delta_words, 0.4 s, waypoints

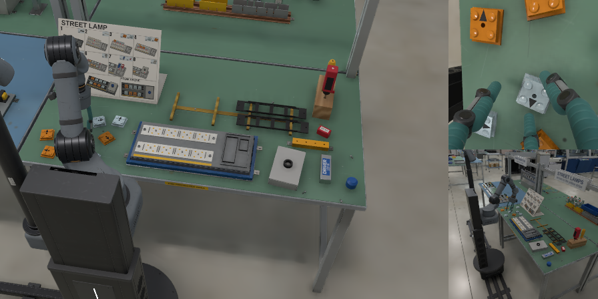R -507 1419 1270, -10 96 -26, -64 14 76, 64. Base. Camera 1453, 3 76 65, 100 -3 0

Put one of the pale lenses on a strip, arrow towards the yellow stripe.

R down 7 tipaway 0
